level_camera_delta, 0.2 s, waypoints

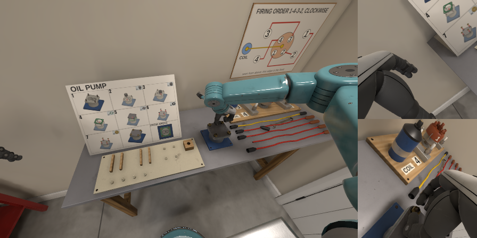R 210 423 401, 0 100 0, 93 0 38, 9, tips 18 30 107, 18 64 108, 7 43 74. L -473 331 117, 0 100 0, 25 0 -97, 96, tips 15 12 123, 21 -106 124, 4 -106 125. Base. Head -14 44. Camera 481, 0 70 71, 100 0 0

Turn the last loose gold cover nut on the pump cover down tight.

R501486500500500500508t499492500i499507500m500500500 L500500500
